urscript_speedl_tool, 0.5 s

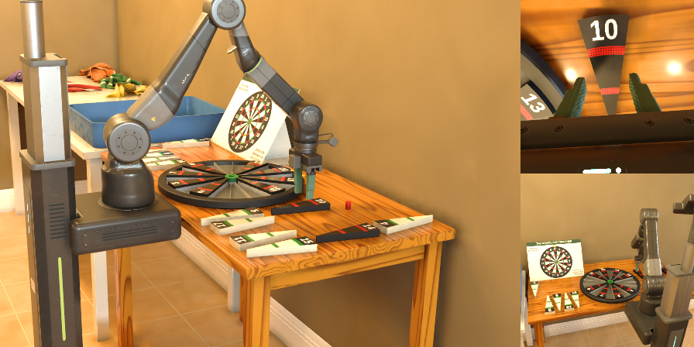R 138 645 2064, 0 100 1, 47 1 -88, 54. Base. Camera 700, 1 28 96, 100 -2 0

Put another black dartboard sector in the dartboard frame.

speedl(in_tool([0.000, 0.001, 0.004, 0.00, 0.00, 0.00]), a=5)
rq_move(129)
set_base([0.000, 0.000, 0.000])
